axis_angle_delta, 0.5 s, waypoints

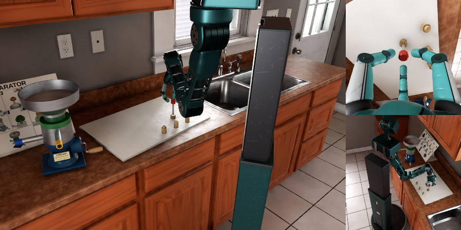R 324 -356 125, 0 0 -100, -18 98 0, 40, tips 0 -28 153, 25 14 153, -25 14 152. Base. Camera -73 959 752, 26 -85 -46, -96 -29 1

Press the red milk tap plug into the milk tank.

position: 0.0 0.0 -1.0; rotation: -0.68 -0.72 -0.14 0.2; gripper: 3.6; thumb: 0.0 0.4 0.0; index: -0.4 -0.2 0.0; middle: 0.3 -0.2 0.0
base: 0.0 0.0 0.0
